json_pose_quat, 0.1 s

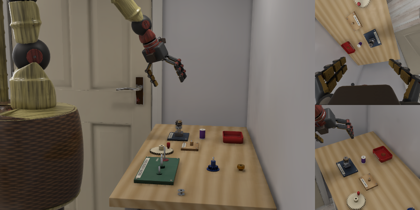R 596 -84 249, 48 -8 -87, -32 91 -25, 132. Base. Camera -414 -1369 453, 58 79 -18, 81 -59 0
{"arm": {"position": [0.596, -0.084, 0.249], "rotation": [0.234, -0.190, 0.949, -0.087], "gripper": 0.132}, "base": [0.000, 0.000, 0.000]}

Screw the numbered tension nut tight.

{"done": true}
